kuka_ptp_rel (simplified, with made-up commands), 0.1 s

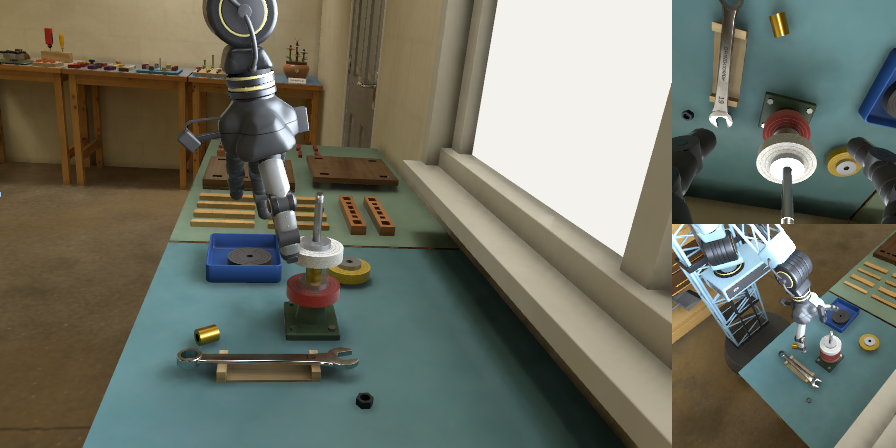R joints 32 19 33 121 -14 32 -93, 638 -21 171, 19 5 -98, -21 98 1, 126, tips 0 -77 176, 30 125 157, 0 72 178, -30 124 157. Torso joints 471. Camera 617 -749 441, 14 93 -34, 99 -12 8

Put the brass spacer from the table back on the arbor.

PTP_REL {A1 2.99, A2 0.39, A3 1.53, A4 3.03, A5 0.41, A6 -4.73, A7 -3.60}
GRIP(110.7)
SET_thumb({thumb_x 0.0, thumb_y 2.6, thumb_z 0.0})
SET_middle({middle_x 0.0, middle_y -2.7, middle_z -0.2})
